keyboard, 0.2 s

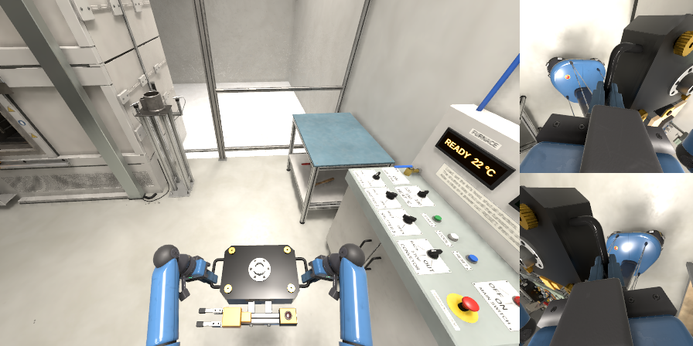R 178 802 287, -49 87 1, 87 49 2, 12. L -181 806 286, 50 86 1, 86 -50 -1, 12. Base. Head 0 42. Camera 928, 0 67 74, 100 0 0

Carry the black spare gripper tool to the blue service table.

R> x12 L> x12 B 7 0 0.0
